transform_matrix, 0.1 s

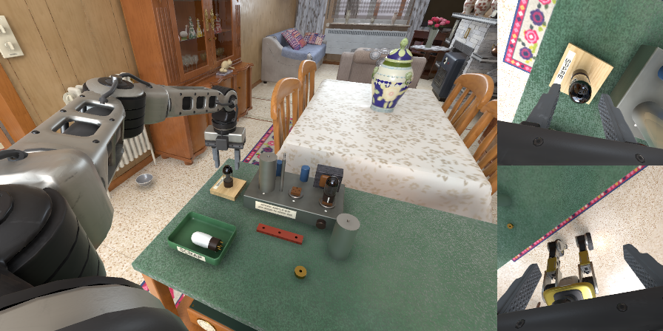R 370 -161 1257, 0 0 -100, 0 -100 0, 110. L 479 541 881, 0 0 -100, 59 -81 0, 52. Base. Head 45 35. Camera 102 63 1301, 57 58 -57, 71 -70 0
right matrix: 1.000 0.000 0.000 0.370 0.000 -1.000 0.000 -0.161 0.000 0.000 -1.000 1.257; gripper: 0.110
left matrix: 0.810 0.587 0.000 0.479 0.587 -0.810 -0.003 0.541 -0.002 0.002 -1.000 0.881; gripper: 0.052
base: 0.000 0.000 0.000
head: 0.793 0.612

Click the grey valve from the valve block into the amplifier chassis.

right matrix: 1.000 0.000 0.000 0.370 0.000 -1.000 0.000 -0.162 0.000 0.000 -1.000 1.257
left matrix: 0.809 0.587 0.001 0.479 0.587 -0.809 -0.002 0.541 0.000 0.002 -1.000 0.859
